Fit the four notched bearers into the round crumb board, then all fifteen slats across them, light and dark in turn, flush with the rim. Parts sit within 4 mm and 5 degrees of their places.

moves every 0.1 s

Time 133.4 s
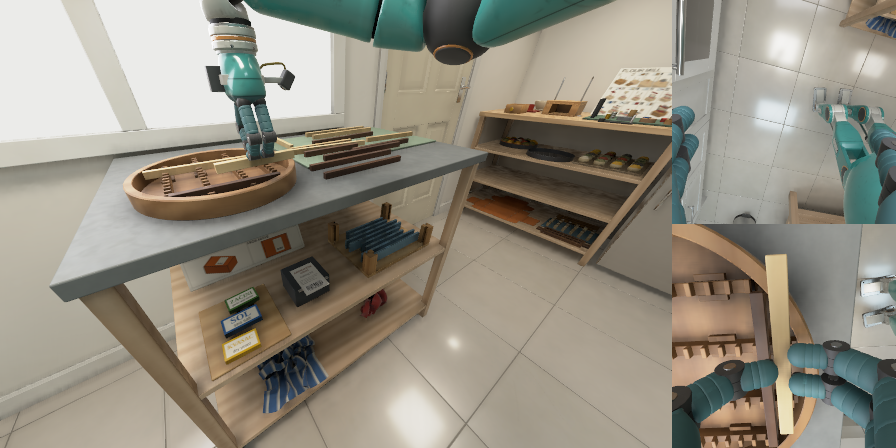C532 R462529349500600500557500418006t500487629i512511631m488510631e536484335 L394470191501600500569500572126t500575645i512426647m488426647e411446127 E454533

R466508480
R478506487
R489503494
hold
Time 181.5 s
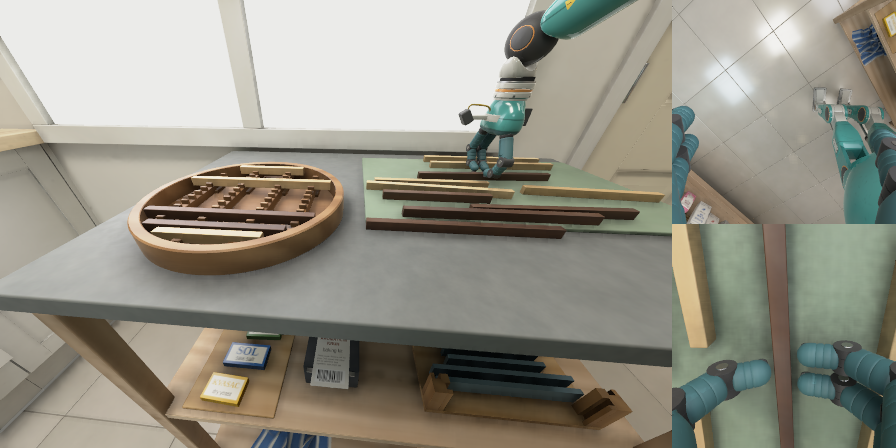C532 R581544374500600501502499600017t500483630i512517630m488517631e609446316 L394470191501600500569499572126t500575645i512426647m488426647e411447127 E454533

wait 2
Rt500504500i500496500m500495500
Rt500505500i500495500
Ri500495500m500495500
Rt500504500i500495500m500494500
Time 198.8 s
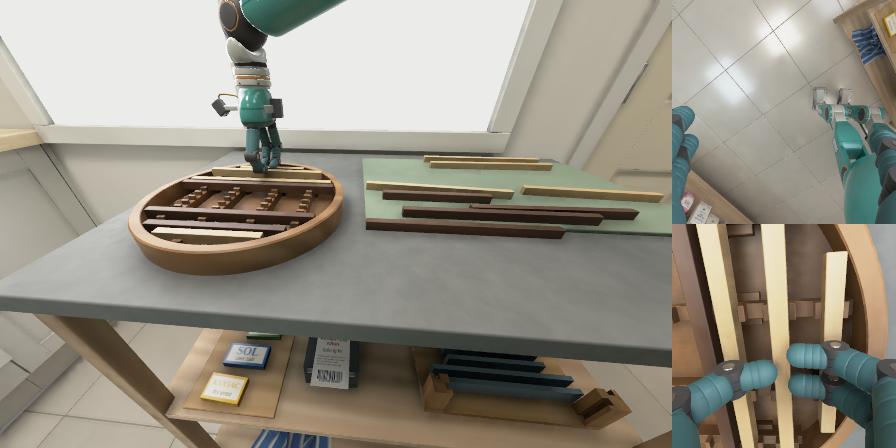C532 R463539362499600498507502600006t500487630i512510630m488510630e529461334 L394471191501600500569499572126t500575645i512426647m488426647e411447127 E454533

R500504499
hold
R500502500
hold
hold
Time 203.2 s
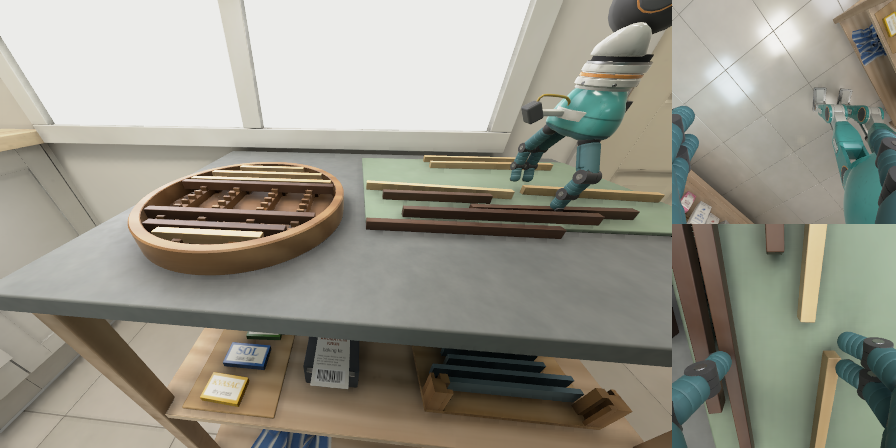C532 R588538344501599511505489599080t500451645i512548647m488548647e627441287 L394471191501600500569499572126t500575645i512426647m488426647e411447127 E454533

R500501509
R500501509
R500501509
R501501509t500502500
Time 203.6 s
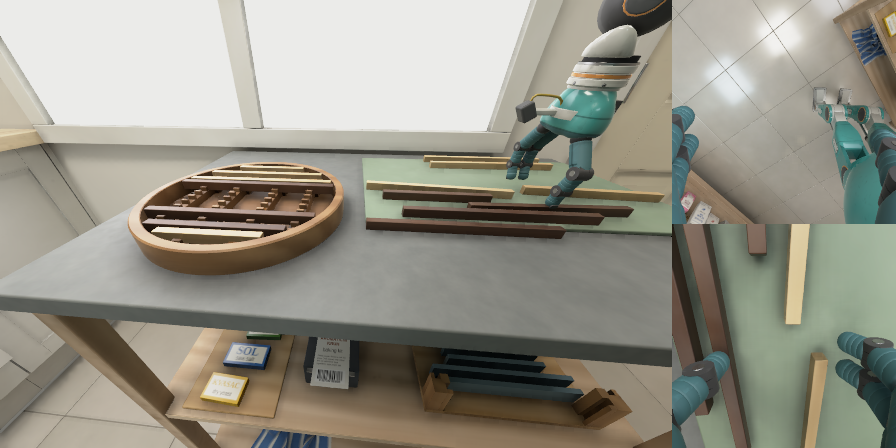C532 R588538347501599510505490599081t500450645i512548647m488548647e626442290 L394471191501600500569499572126t500575645i512426647m488426647e411447127 E454533

R501501509t500503500
R501501509
R500498506
R500494503
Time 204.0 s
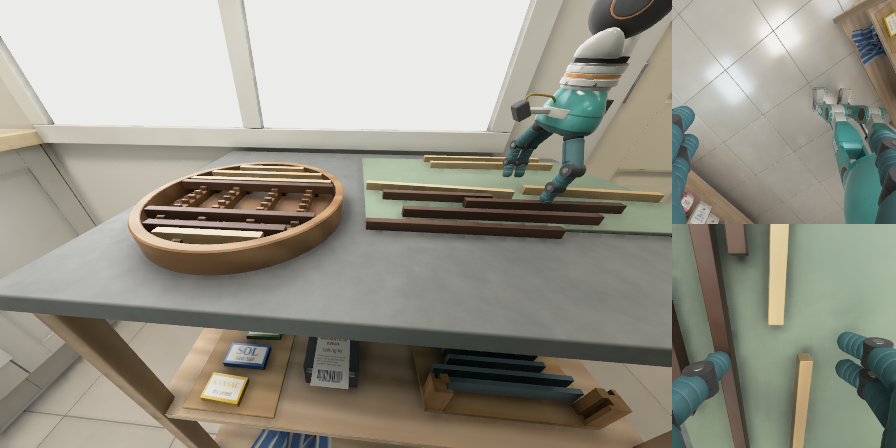C532 R589538350501599510505489599080t500451645i512548647m488548647e625442292 L394471191501600500569499572126t500575645i512426647m488426647e411447127 E454533

R500487501t500502501
R500482499t500500501
R500487499t500499500
hold
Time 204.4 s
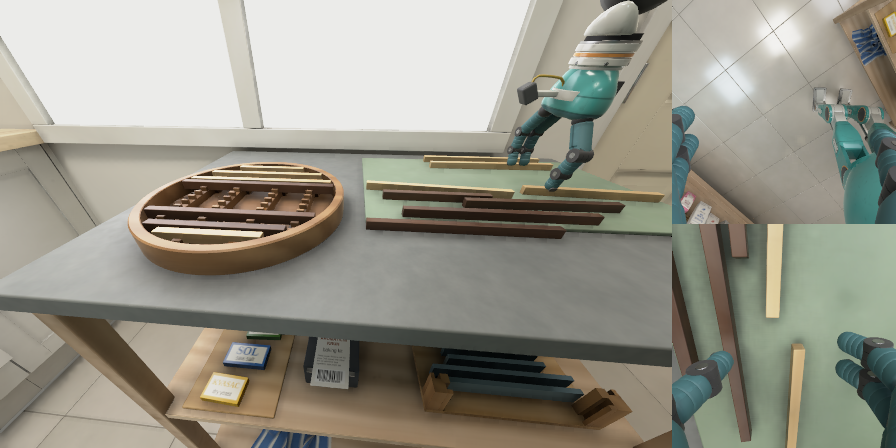C532 R589532350501599511505489599079t500452646i512548647m488548647e627441289 L394470191501600500569499572126t500575645i512426647m488426647e411447127 E454533

hold
hold
R497500498t500504500i500496500m500496500
R493500494499501500500t500509493i500489490m500489490
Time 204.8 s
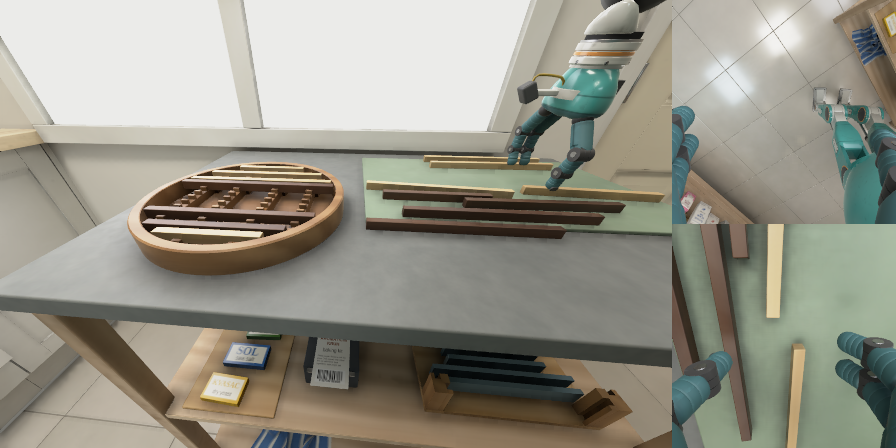C532 R588532350501599511505489599078t500452646i512547647m488547647e626441289 L394470191501600500569499572126t500575645i512426647m488426647e411447127 E454533

R487501490498501500500t500511489i500489489m500488489e500502502
R483501487498500501500t500510488i500488486m500488486e500503502
R481501485498500501500t500510490i500490491m500490491e499501503
R481501484497501500500t500508494i500490495m500490495e498500505
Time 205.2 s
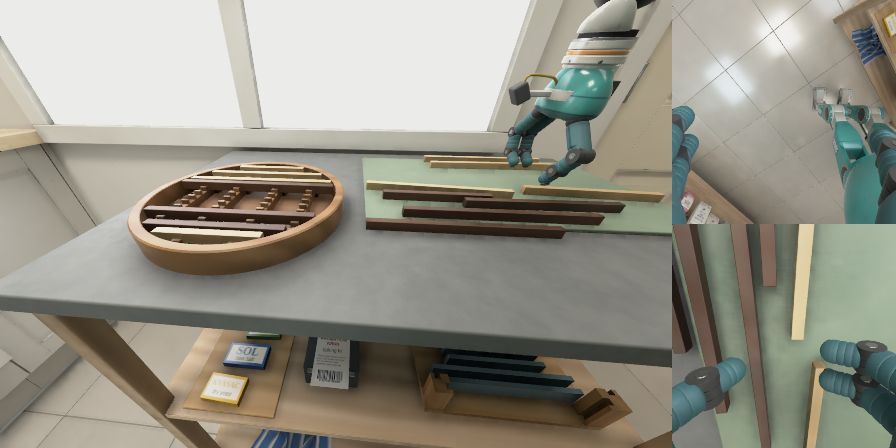C532 R581533344500600509506492599047t500466633i512531632m488530632e626441289 L394470191501600500569499572126t500575645i512426647m488426647e411447127 E454533

R480501484497501500500i500491498m500491498
R480501484498501500500t500503499i500489500m500489500
R481501484498500500500t500503500i500495500m500495500
R481501484497500500500t500506500i500495500m500495500
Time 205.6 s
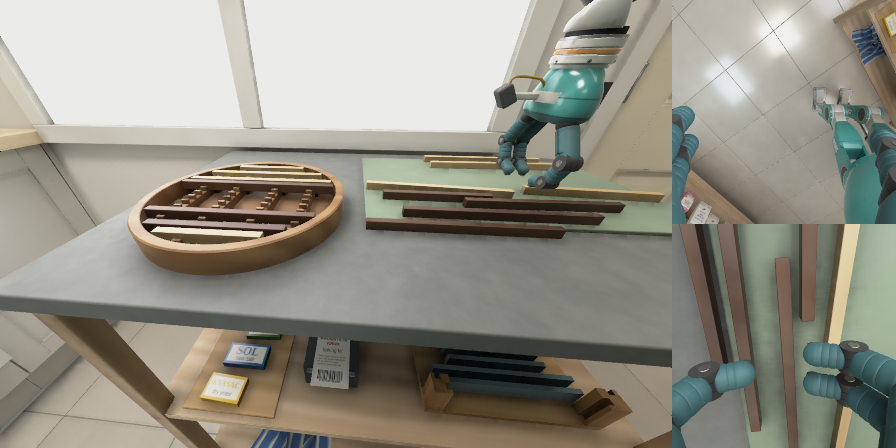C532 R573533337500600505506495600030t500472630i512520631m488520631e625441292 L394470191501600500569499572126t500575645i512426647m488426647e411447127 E454533

R481501485497501501500i500497500
R481501485498501501500t500505500m500497500
R485501488498500500500t500504500
R491500492t500504500
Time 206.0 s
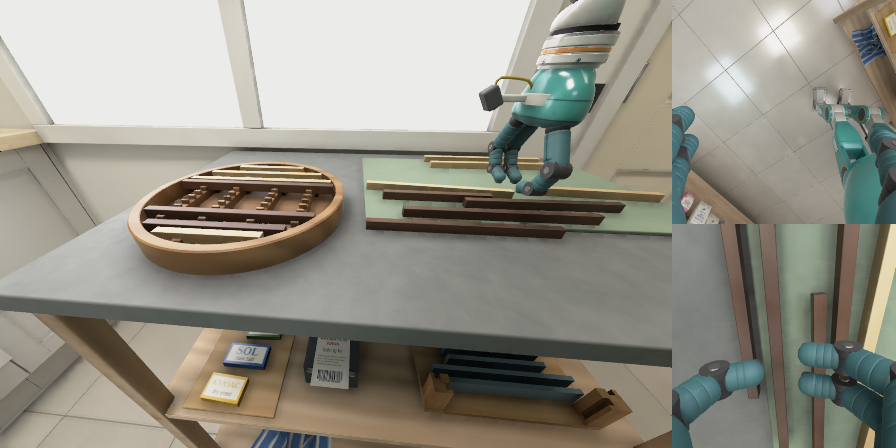C532 R565534331500600502507498600021t500478630i512517631m488517631e623441296 L394470191501600500569499572126t500575645i512426647m488426647e411447127 E454533

R495500497t500500499i500499499m500499499
Rt500502499i500497499m500498499
R500500500t500501500i500499500m500499500
Rt500503499i500498499m500498499
R501501500t500502500i500501500m500501500
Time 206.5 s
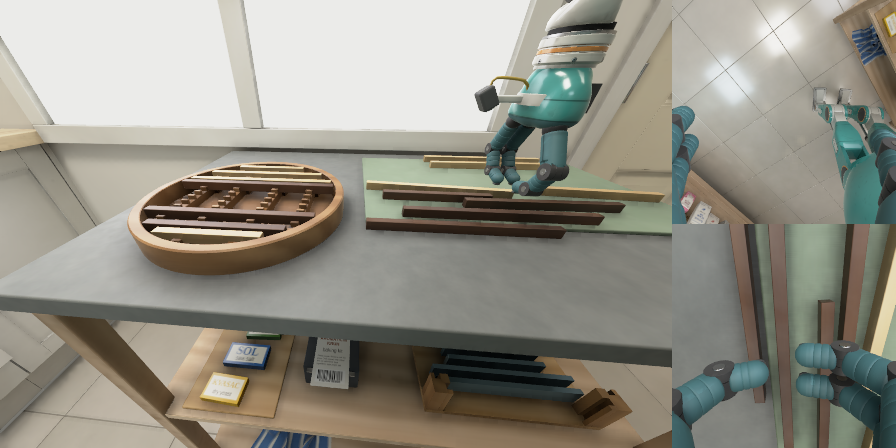C532 R564534330500600501507499600017t500481629i512515630m488515630e622441297 L394470191501600500569499572126t500575645i512426647m488426647e411447127 E454533

R501509500
R500517500e497504508
R500520500
R499519501
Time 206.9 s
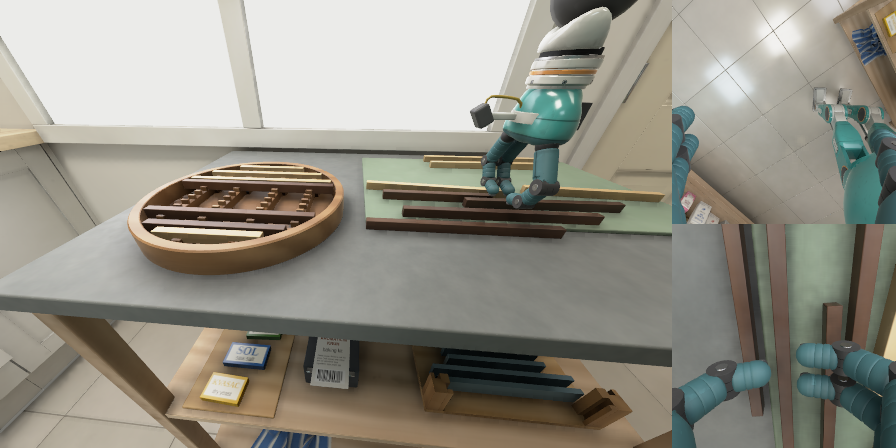C532 R564539330500600501507499600016t500483629i512516630m488516630e621442300 L394470191501600500569499572126t500575645i512426647m488426647e411447127 E454533

R500515500
R500509500
R500504500
hold
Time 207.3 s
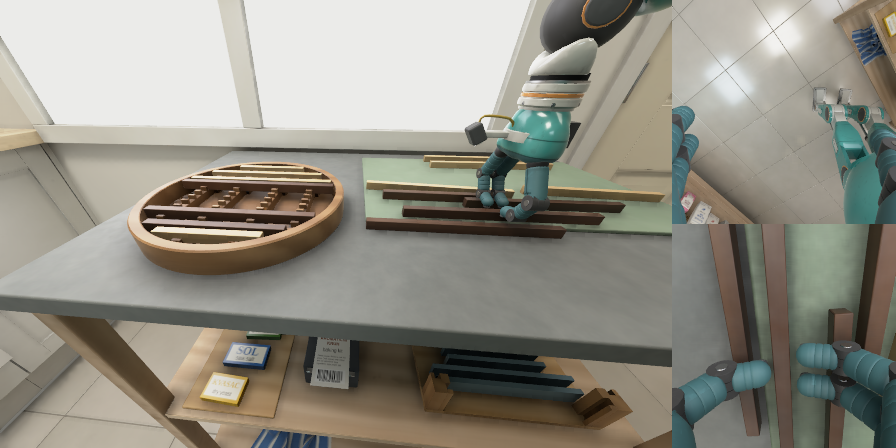C532 R564544330500600501507499600017t500483629i512516630m488516630e619442303 L394470191501600500569499572126t500575645i512426647m488426647e411447127 E454533

R500500500
hold
Rt500504500i500496500m500496500
Rt500505500
Ri500495500m500496500
Rt500503500i500495500m500495500
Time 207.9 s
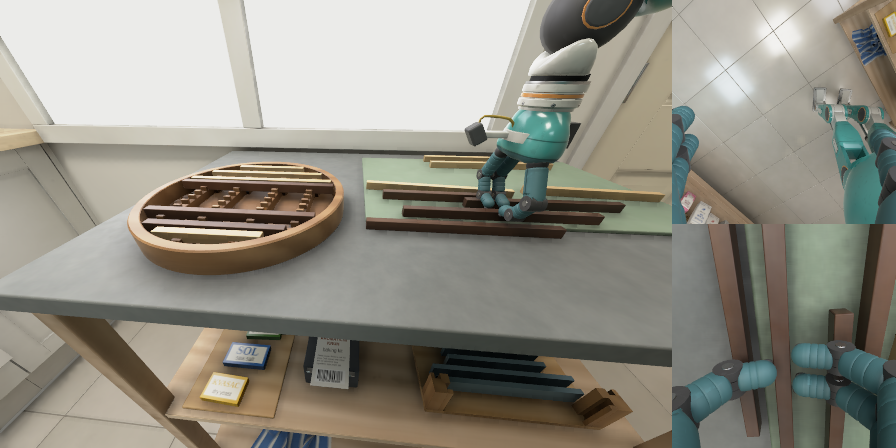C532 R564544330500600501507499600009t500487629i512513630m488513630e619442303 L394470191501600500569499572126t500575645i512426647m488426647e411447127 E454533

Rt500503500i500495500
Rt500501500i500498500m500495500
Rt500500499i500499499m500500499
Rt500502497i500498498m500498498
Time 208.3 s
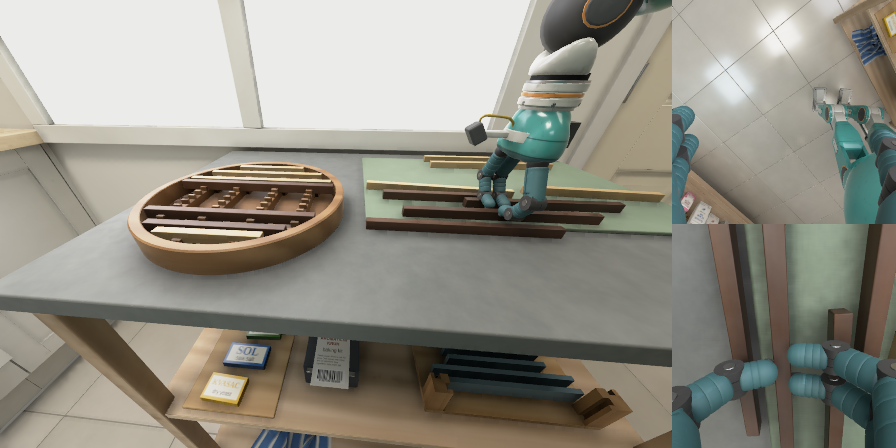C532 R564544330500600501507499600006t500487630i512510631m488510631e619442303 L394470191501600500569499572126t500575645i512426647m488426647e411447127 E454533

Rt500504497i500497498m500497498
hold
Rt500505497i500496498
R500498500m500496498
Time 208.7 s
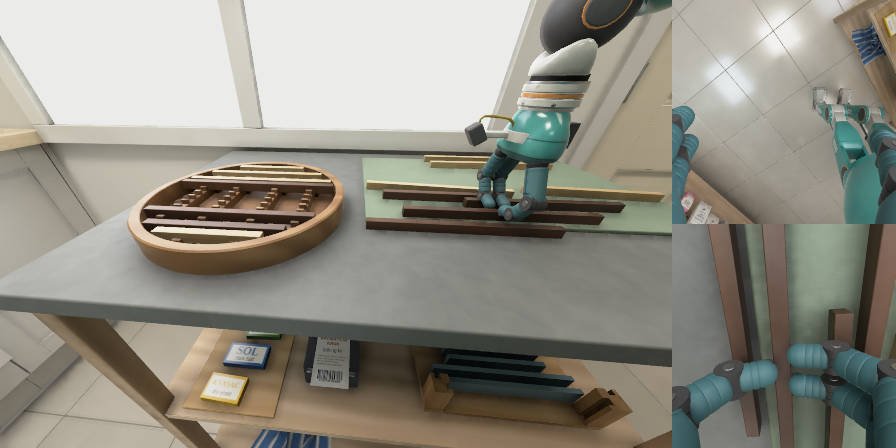C532 R564544330500600501507499600006t500487629i512510630m488510630e619442303 L394470191501600500569499572126t500575645i512426647m488426647e411447127 E454533

R500495500
R500489500
R498482500
R489468501
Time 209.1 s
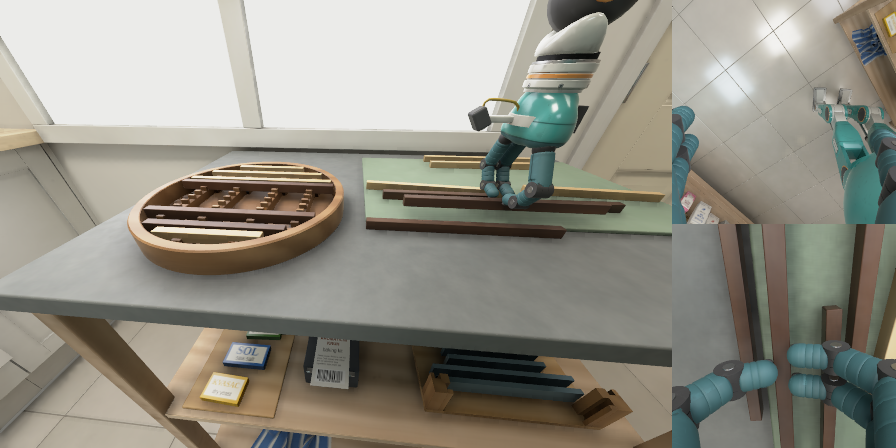C532 R563538330500600501507499600006t500487629i512510630m488510630e621442300 L394470191501600500569499572126t500575645i512426647m488426647e411447127 E454533

R477459502
R461468505
R447483506
R439493508
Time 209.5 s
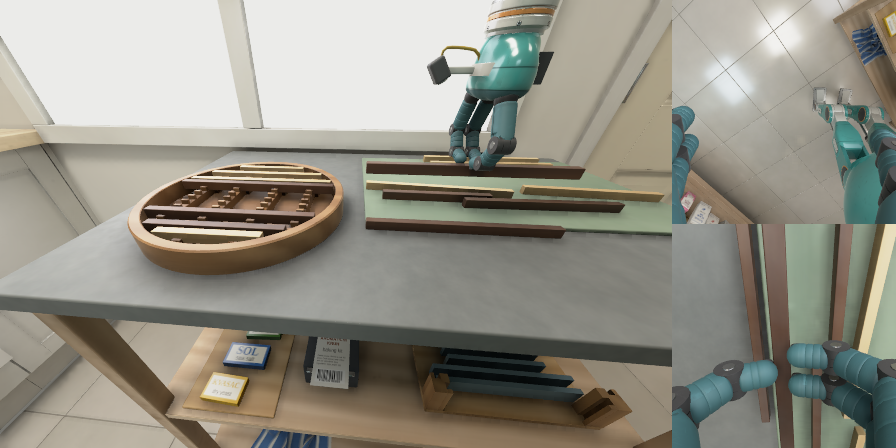C532 R545526332500600501507499600006t500487629i512510630m488510630e615442308 L394470191501600500569499572126t500575645i512426647m488426647e410447127 E454533

R438498508
R439500507
R439500506e446503538
R439500507e445500530
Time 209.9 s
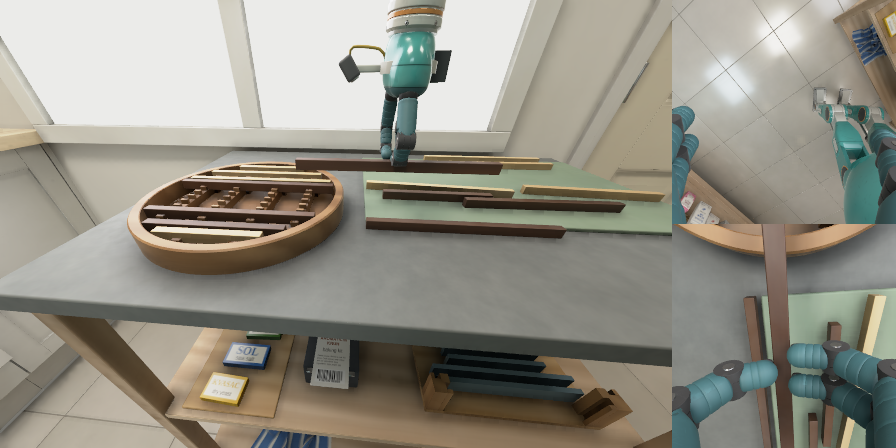C532 R518526334500600501507499600006t500487629i512510630m488510630e592444327 L394470191501600500569500572126t500575645i512426647m488426647e410446127 E454533

R439500508
R439500507
R439503506
R439502507500500501500
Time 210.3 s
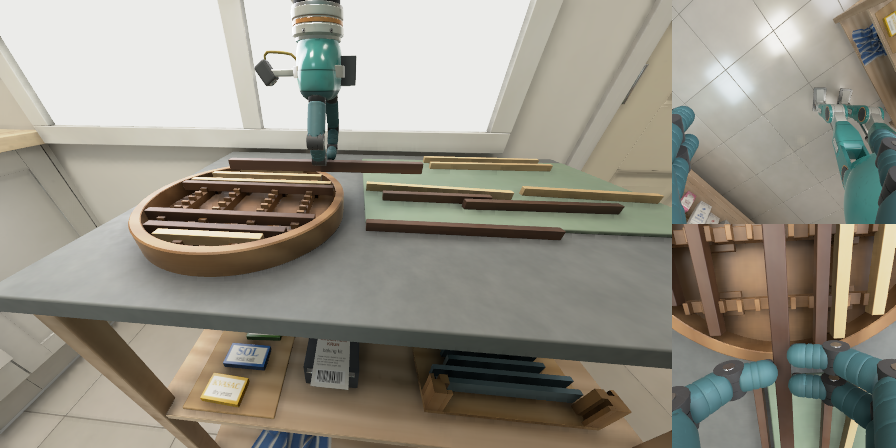C532 R491527337500600500507500600006t500487629i512510630m488510630e566447336 L394471191501600500569500572126t500575645i512426647m488426647e410447127 E454533

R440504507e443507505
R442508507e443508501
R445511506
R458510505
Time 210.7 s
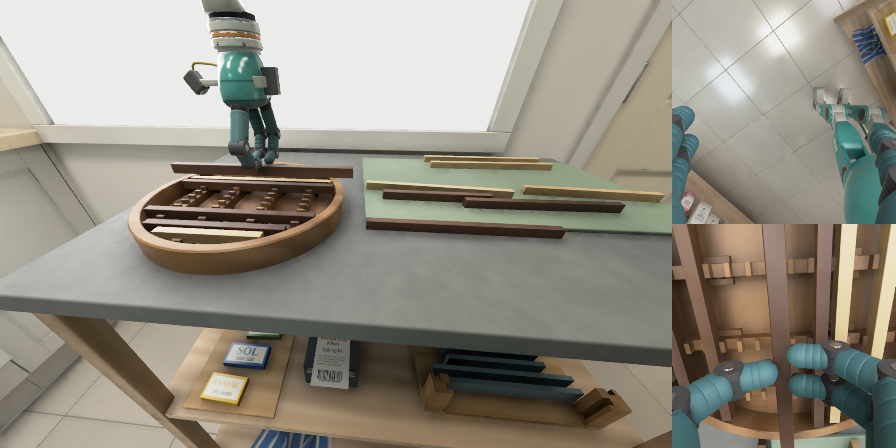C532 R466530339500600500507500600006t500487629i512510630m488510630e541451336 L394470191501600500569499572126t500575645i512426647m488426647e411447127 E454533

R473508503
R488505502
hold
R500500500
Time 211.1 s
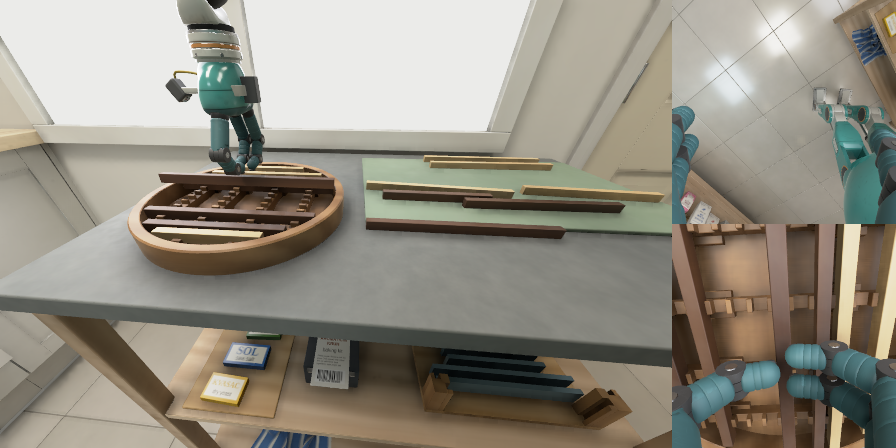C532 R461531340499600500507500600003t500489628i512509630m488509630e534454335 L394470191501600500569499572126t500575645i512426647m488426647e411447127 E454533

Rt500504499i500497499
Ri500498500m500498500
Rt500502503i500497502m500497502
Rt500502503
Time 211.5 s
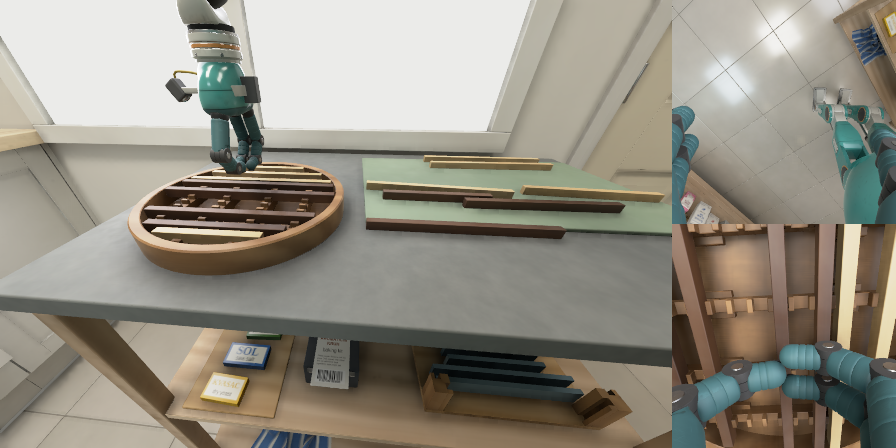C532 R461531340499600500507500600000t500493628i512505630m488505630e534454335 L394471191501600500569499572126t500575645i512426647m488426647e411447127 E454533

R503500501500502500500t500492502i500509501m500509501
R511500501500507500500t500489501i500512500m500512500
R523499501500513500500
R539498502500522500500
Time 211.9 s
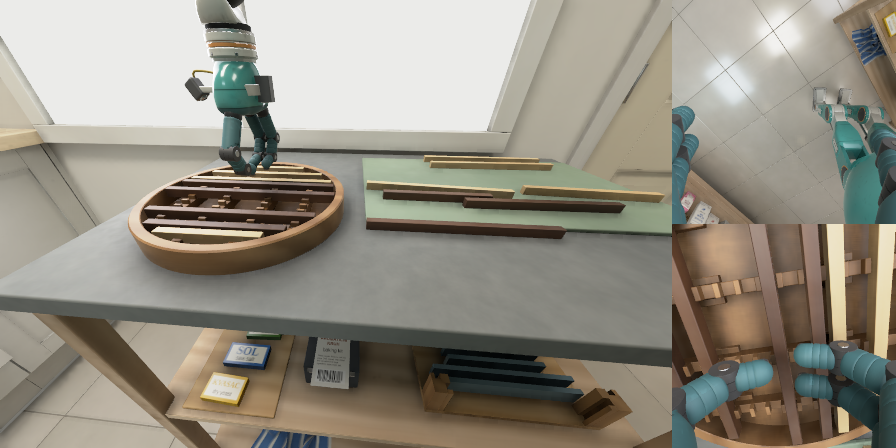C532 R468531340499600501522500598015t500483630i512515630m488515630e539453336 L394471191501600500569499572126t500575645i512426647m488426647e411447127 E454533

R551498503500529500500
R557498503500533500500
R558498503500534500500
R558498503500534500500
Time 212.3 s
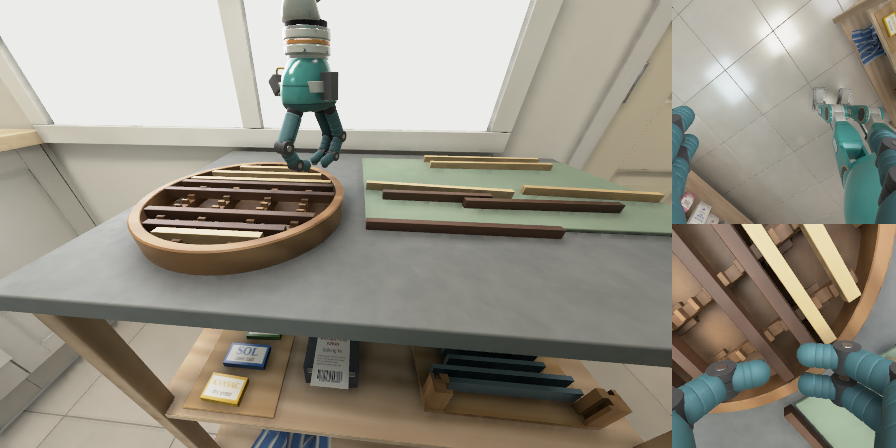C532 R490530342499600501560500580018t500482630i512517630m488517630e561449337 L394471191501600500569499572126t500575645i512426647m488426647e411447127 E454533

R557498503499533500500
R558497503499533499500
R557498503499533499500
R558498503500534500500
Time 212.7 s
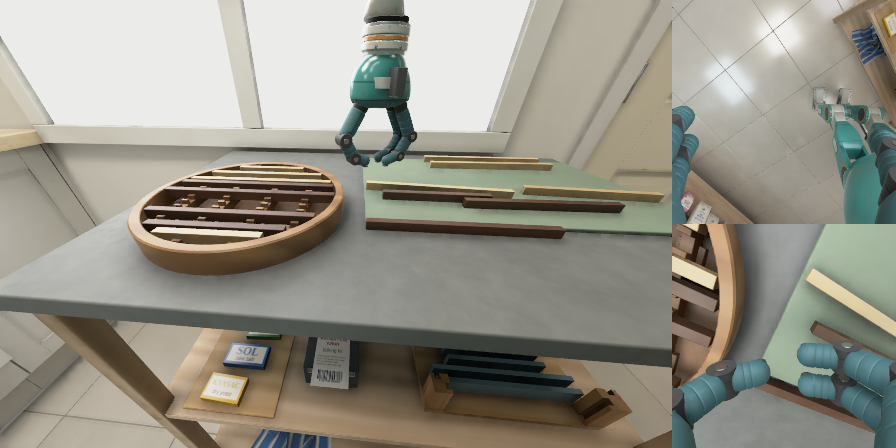C532 R518529344499600501594501535018t500482630i512517630m488517630e585446331 L394471191501600500569499572126t500575645i512426647m488426647e411447127 E454533

R558498503500534500500
R557497503500533499500
R557498503499533499500
R556498503499533500500
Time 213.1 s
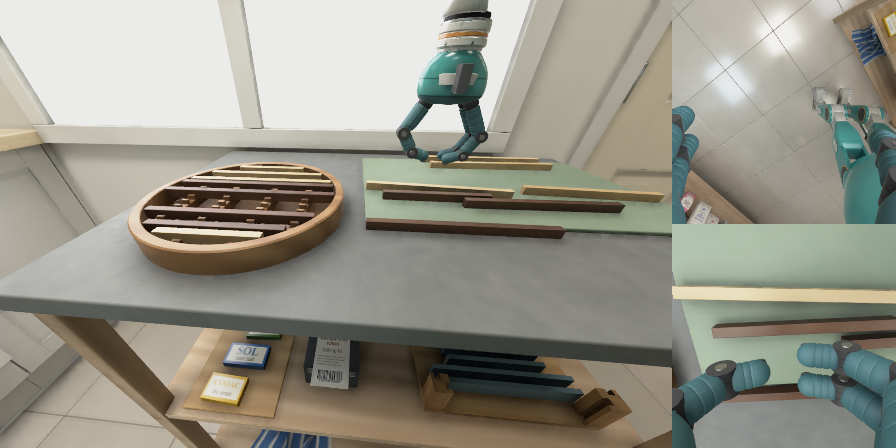C532 R543528346499600501599501485018t500482630i512517630m488517630e605444318 L394471191501600500569499572126t500575645i512426647m488426647e411447127 E454533

R558498503500534500500e536498463
R557497504500533499500e532500463
R557497504500533499500e528500463
R558498503500533499500e523499464
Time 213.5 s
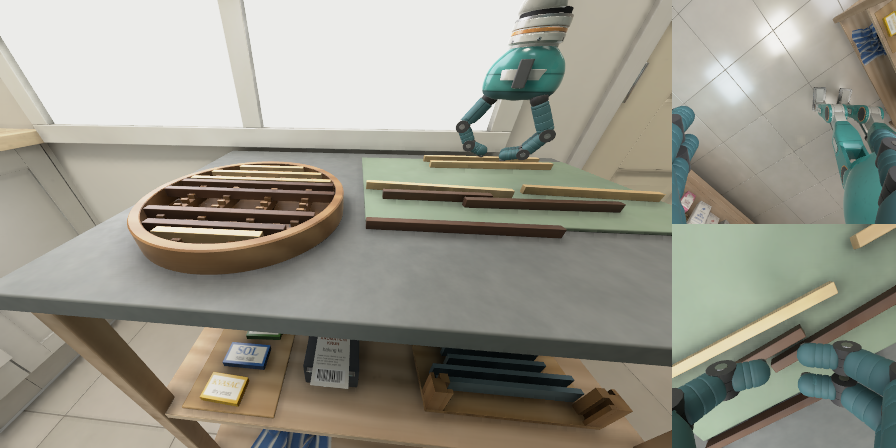C532 R568527348500600501579501439018t500482630i512517630m488517630e620443302 L394470191501600500569499572126t500575645i512426647m488426647e411447127 E454533

R557498503500533500500e520498466
R557499503500533500500e515498470
R558499503500534500500e512498473
R557502503500533499500e508498477
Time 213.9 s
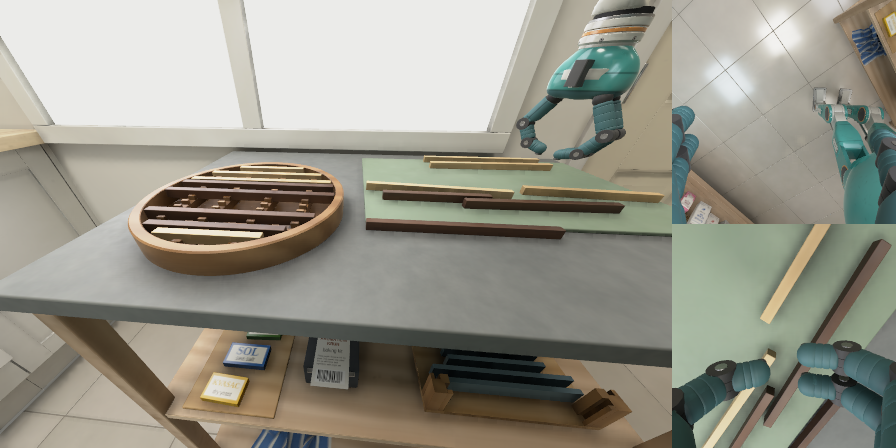C532 R594527349500600501539501408018t500482630i512517630m488517630e627443288 L394471191501600500569499572126t500575645i512426647m488426647e411447127 E454533

R556505504500533499500e505499483
R555512503500533500500e503500490
R549515503500530500500e500496497
R536513502500522499500e497493503
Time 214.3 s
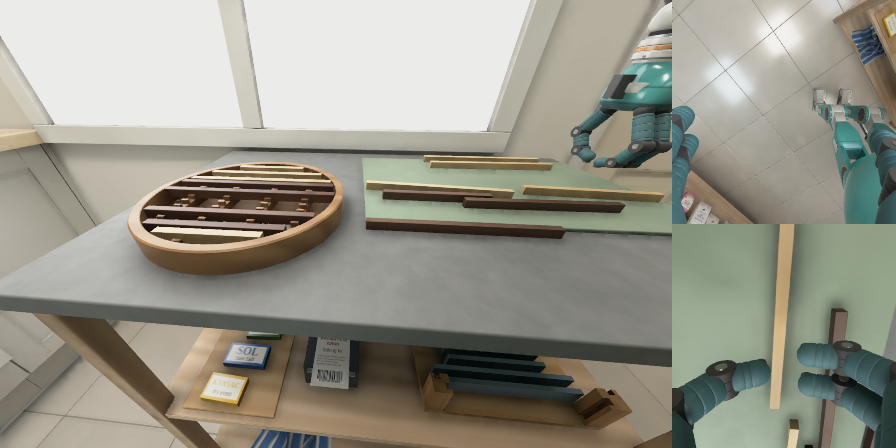C532 R616532351500600501494501400018t500482630i512517630m488517630e629442283 L394470191500600500569499572126t500575645i512426647m488426647e411446127 E454533

R522510501500514499500e497496504
R509505501
hold
R499500500500500500500
hold
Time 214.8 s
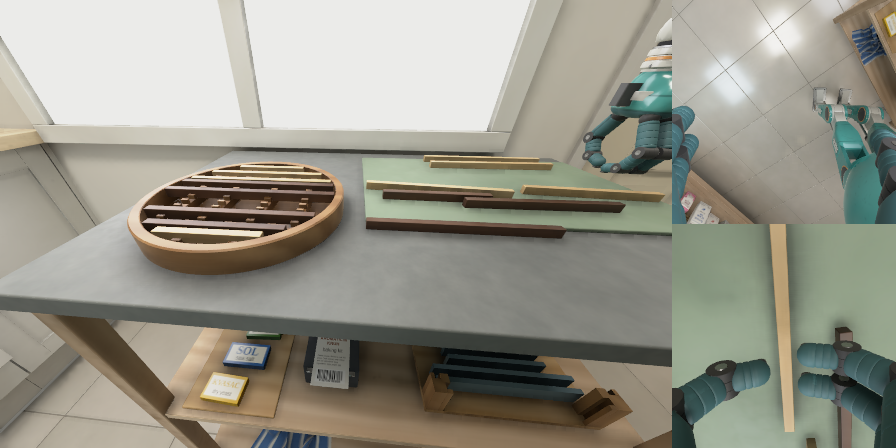C532 R620534351500600501486501401018t500482630i512517630m488517630e628441285 L394470191501600500569499572126t500575645i512426647m488426647e411446127 E454533

R499503500
R500510500e496496507
R500517500e494495512
R500520500
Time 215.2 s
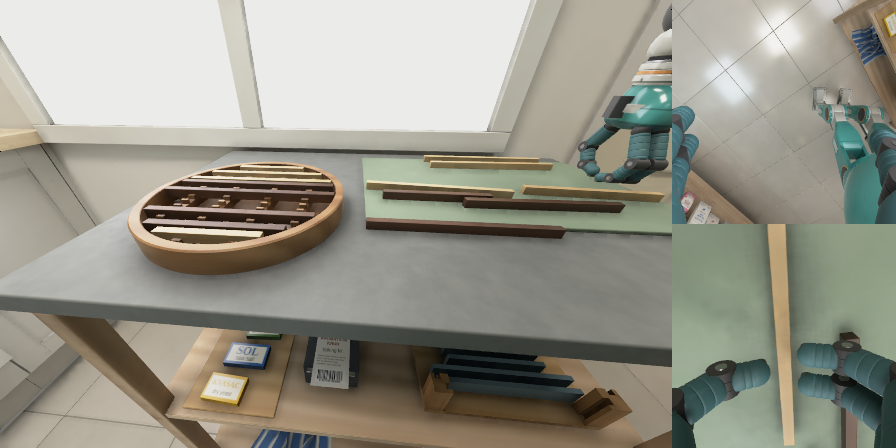C532 R620539351500600501486501401018t500482630i512517630m488517630e627440287 L394470191501600500569499572126t500575645i512426647m488426647e411447127 E454533

R500518500
R500514500
R500509500
hold
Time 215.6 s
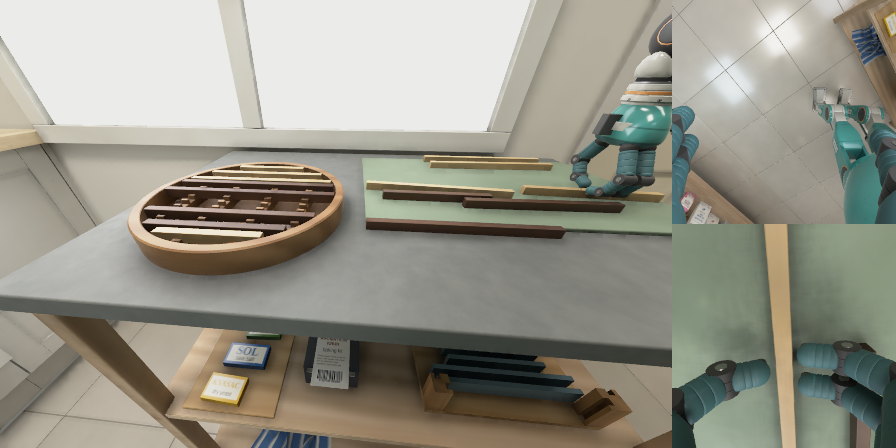C532 R620544351500600501486501401018t500482630i512517630m488517630e625441291 L394471191501600500569499572126t500575645i512426647m488426647e411447127 E454533

hold
Rt500503499i500499500m500499500
Rt500506499i500495500m500495500
Rt500506500
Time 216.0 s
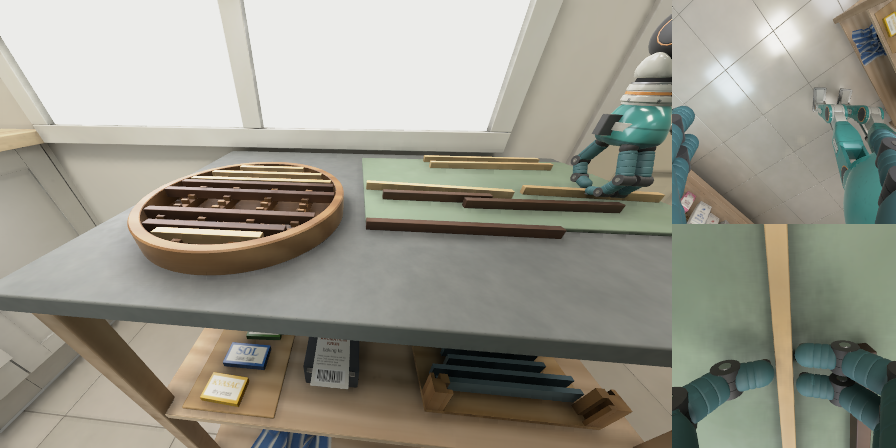C532 R620544351500600501486501401011t500486629i512514630m488514630e625441291 L394471191501600500569499572126t500575645i512426647m488426647e411447127 E454533

Ri500495500m500495500
Rt500503500i500495500m500495500
Rt500503500i500495500m500495500
Rt500499499i500499499m500500499
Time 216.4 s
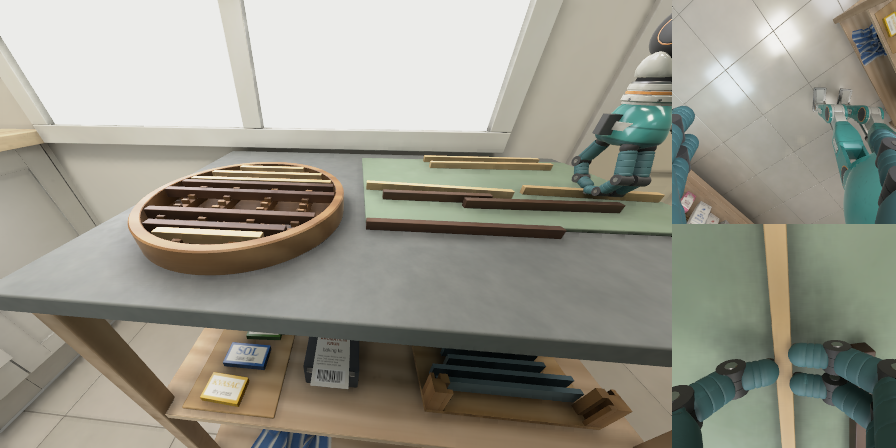C532 R620544351500600501486501401006t500488630i512511631m488511631e625441291 L394471191501600500569499572126t500575645i512426647m488426647e411447127 E454533

Rt500502497i500498498m500498498
Rt500504496i500497497m500497497
R500499501
R500496500t500505497i500496498
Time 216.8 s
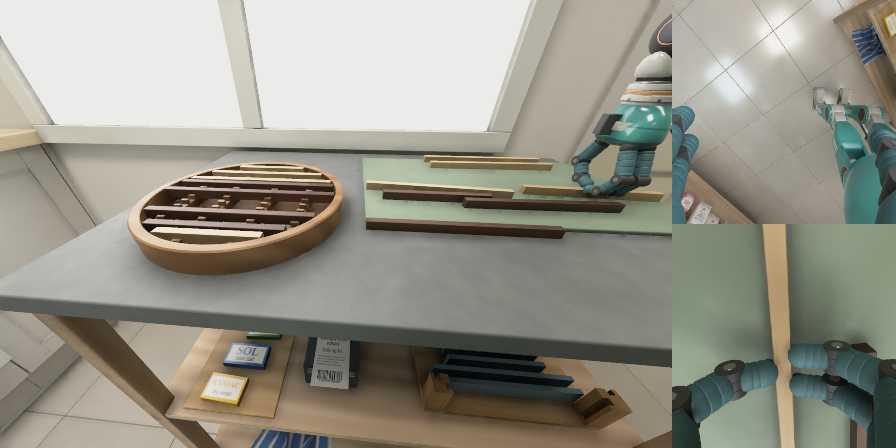C532 R620544351500600501486501401006t500487629i512511630m488511630e625441291 L394470191501600500569499572126t500575645i512426647m488426647e411447127 E454533

R500491500
R500484500
R491471498m500496499
R480459496e504490480
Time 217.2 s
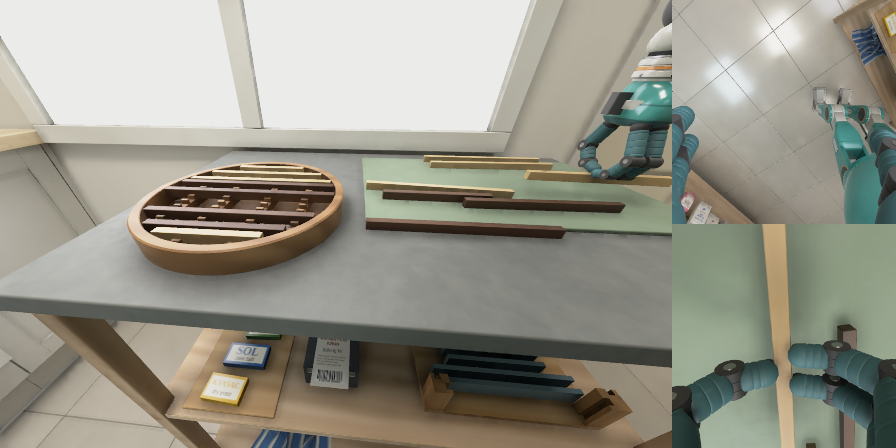C532 R618537351500600501486501401006t500487629i512511630m488511630e626438287 L394470191501600500569499572126t500575645i512426647m488426647e410447127 E454533

R463463493500499500500e502491484
R448478490e498493496
R439492488e495495507
R438498488e494499514
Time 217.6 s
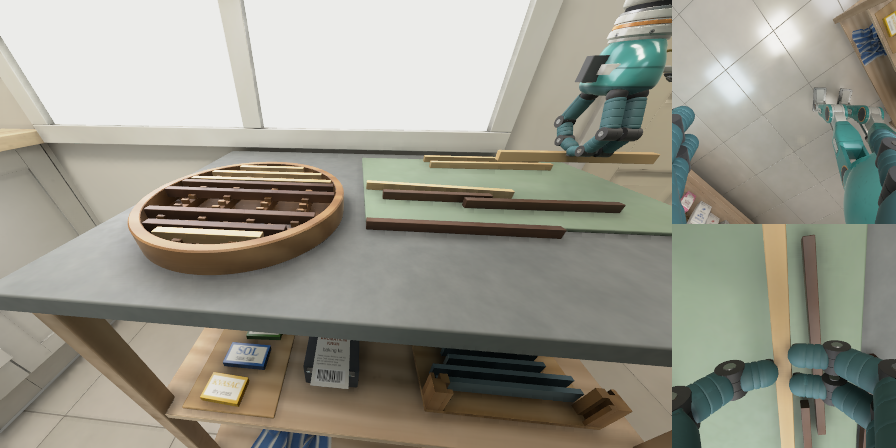C532 R594526346501600501487501401006t500487629i512511630m488511631e626435284 L394470191501600500569499572126t500575645i512426647m488426647e411447127 E454533

R437500488500499500500e493502520
R437501488
R437500488500499501500
R438500488
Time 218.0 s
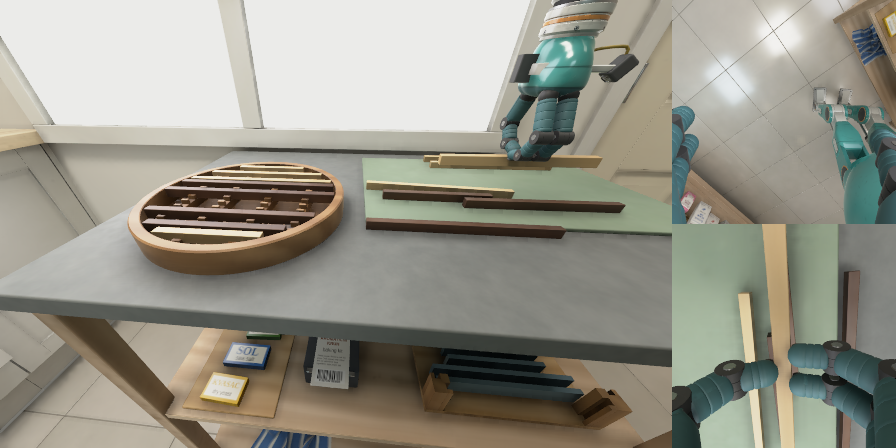C532 R567526340501600502488502401006t500487629i512511630m488511631e621436295 L394470191501600500569500572126t500575645i512426647m488426647e411447127 E454533

R438500488
R438501488499499500500
R437500488
R437500488
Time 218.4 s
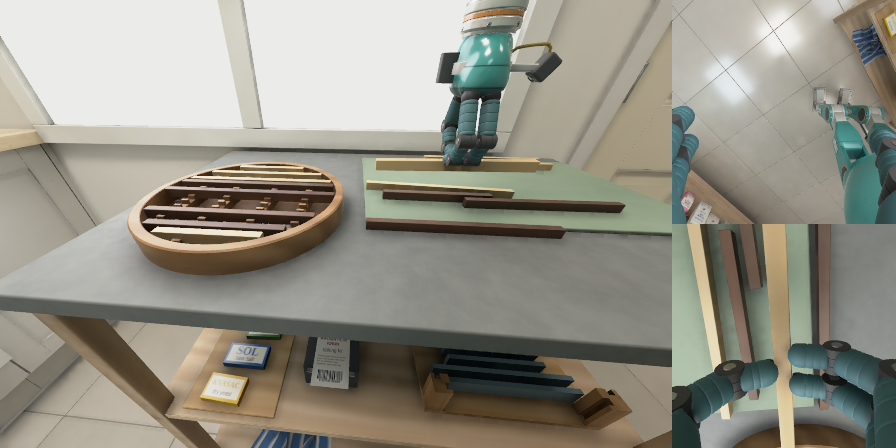C532 R540526334501600501489501401006t500487629i512511630m488511631e610441313 L394470191501600500569500572126t500575645i512426647m488426647e411447127 E454533

R437500488500500501500
R437500487500499501500e452514539
R438500488
R437499488
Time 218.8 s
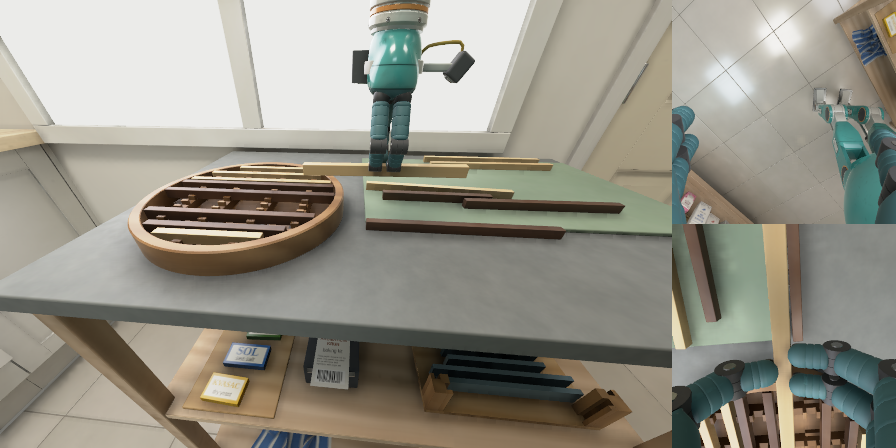C532 R512526328500600501490501400006t500487629i512511630m488511631e588448330 L394471191500600500569500572126t500575645i512426647m488426647e411447127 E454533

R438501488
R437500488500499501500
R438501487
R438503487500499500500
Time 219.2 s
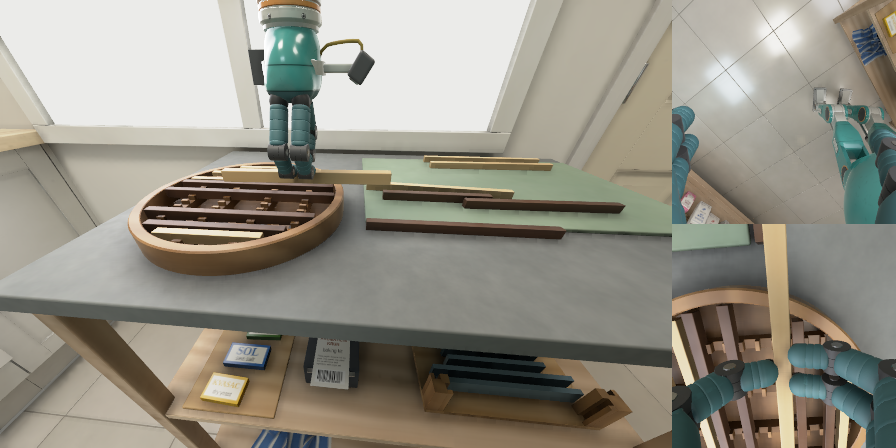C532 R488526323499600500491500400006t500487629i512511630m488511631e561454338 L394471191501600500569500572126t500575645i512426647m488426647e411447127 E454533

R439507488e436510500
R440511488500499501500e440510495
R452513490
R468511494
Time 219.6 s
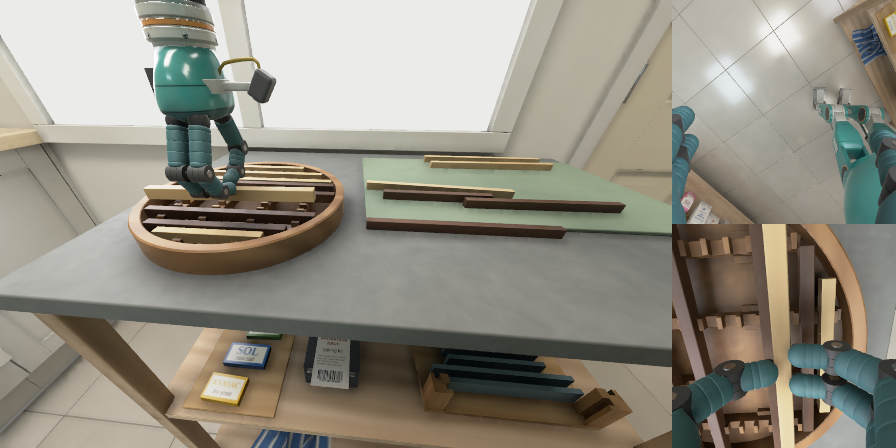C532 R464530318500600500492500400006t500487629i512511630m488511631e536459336 L394471191501600500569499572126t500575645i512426647m488426647e411447127 E454533

R483506497
hold
hold
hold
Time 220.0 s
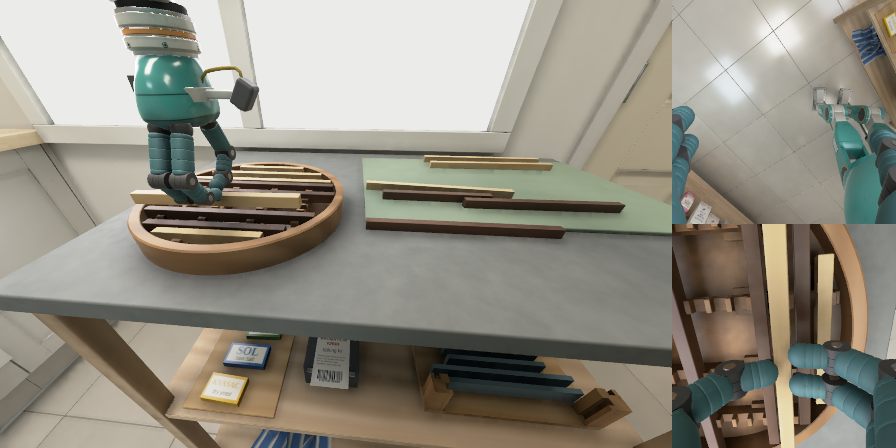C532 R459532317499600500492500400006t500487629i512511630m488511631e531460335 L394470191501600500569499572126t500575645i512426647m488426647e411447127 E454533

hold
R500506500505499500500
R500512500509499500500t500505498m500496497
R500514499508500500500
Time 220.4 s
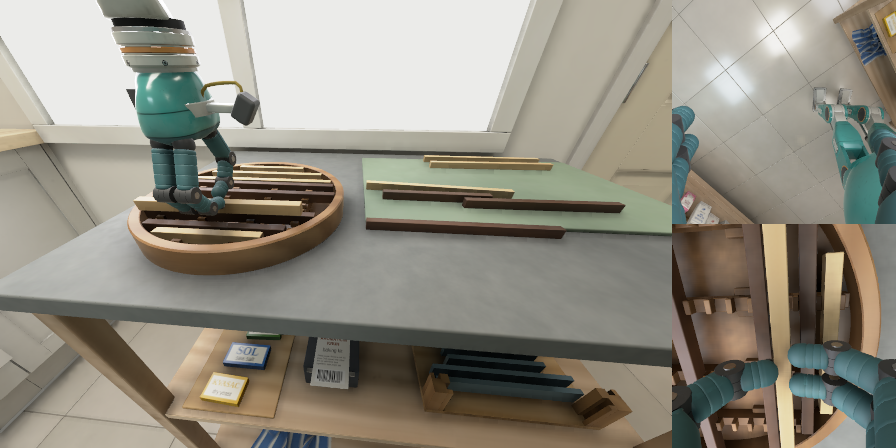C532 R459535317499600508493508401006t500487630i512511630m488511630e530461335 L394471191501600500569499572126t500575645i512426647m488426647e411447127 E454533

R500512500506500500500
R501510500
R500507499
R500503498
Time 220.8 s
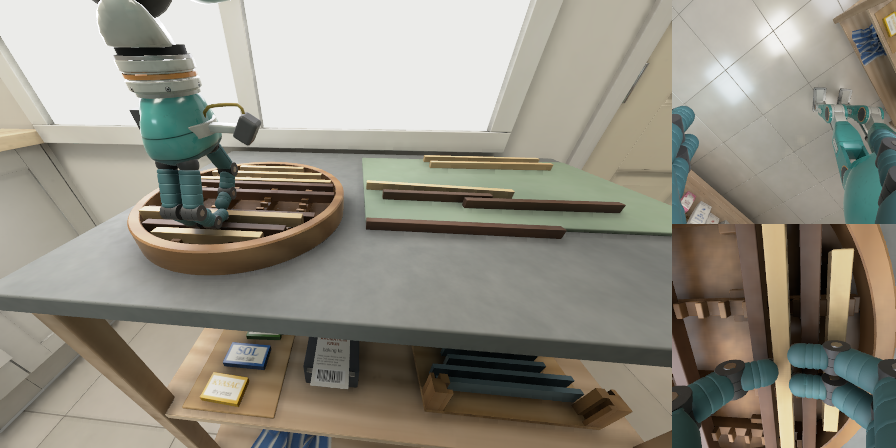C532 R459539317499599512493512401006t500487630i512511630m488511630e528462334 L394470191501600500569499572126t500575645i512426647m488426647e411447127 E454533

R500501498499500500500
R500501500493500500500
R500501502488500501500
R500501502491500501500
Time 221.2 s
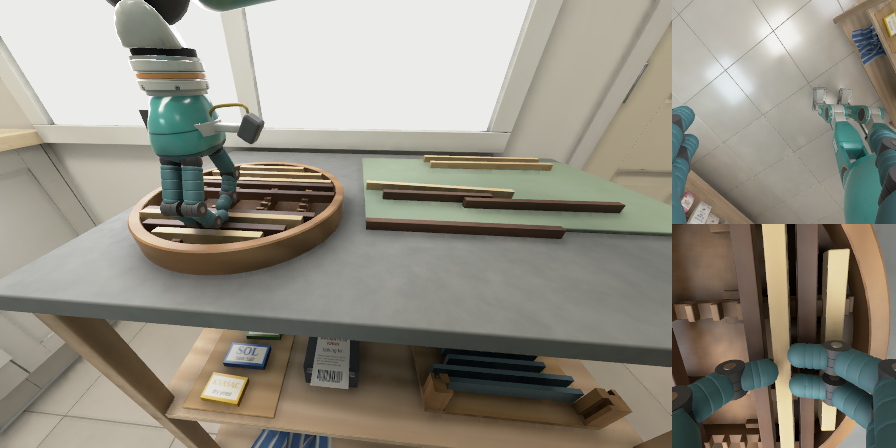C532 R459539317498600501493501400006t500487630i512511630m488511630e530464335 L394470191501600500569499572126t500575645i512426647m488426647e411447127 E454533

R500501501
hold
R500500500
hold
hold
